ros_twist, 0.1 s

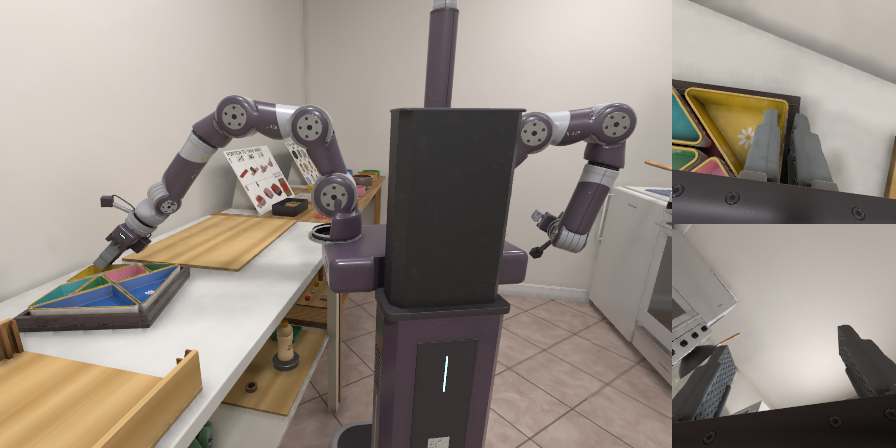R 192 -495 88, 88 -47 -9, 46 77 44, 94. L 114 756 49, -2 72 -69, 99 -5 -9, 14. Base. Camera -769 286 382, 95 -12 -27, -12 -99 0

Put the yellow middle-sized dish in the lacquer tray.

right_twist: {linear: {x: 0.000, y: 0.000, z: 0.000}, angular: {x: 0.00, y: 0.00, z: 0.00}}
right_gripper: {position: 0.094}
left_twist: {linear: {x: 0.004, y: 0.002, z: 0.048}, angular: {x: 0.00, y: 0.00, z: 0.00}}
left_gripper: {position: 0.014}
cmd_vel: {linear: {x: 0.000, y: 0.000}, angular: {z: 0.00}}
